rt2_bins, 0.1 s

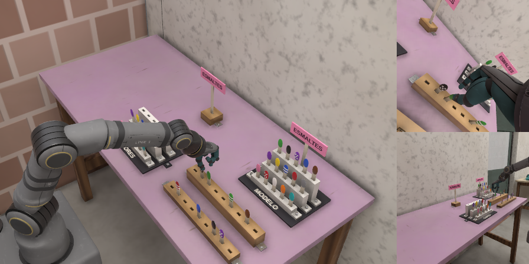R 546 -100 116, 0 0 -100, 100 1 0, 8, tips 13 25 104, 13 54 106, 5 36 62. Base. Camera -12 -828 1046, 44 61 -66, 81 -58 0

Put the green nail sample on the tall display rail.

0 128 128 129 129 128 127 230 128 128 128 128 128 128 128 128 128 128 128 128
